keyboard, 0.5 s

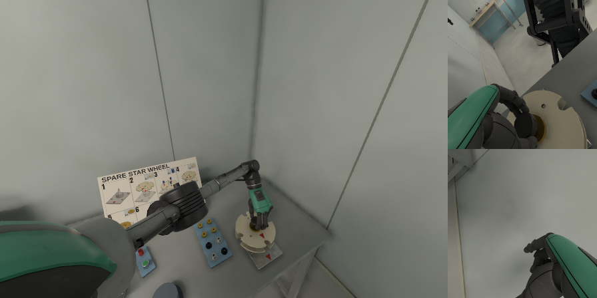R 597 355 -175, 37 93 0, 32 -13 94, 64, tips 15 -7 124, 15 101 125, 6 44 74, -10 41 66, -21 39 60. L 128 529 423, 1 100 0, -35 0 94, 37, tips 17 -20 125, 24 -71 126, 7 -72 125, -10 -43 56, -22 -42 50. Base. Head 28 25. Camera 1489, 0 43 90, 100 0 0

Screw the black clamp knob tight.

L> s1 q26 z18 thumb 0 11 -1 index 0 -11 0 middle 0 -9 0 ring 0 3 3 little -1 0 2
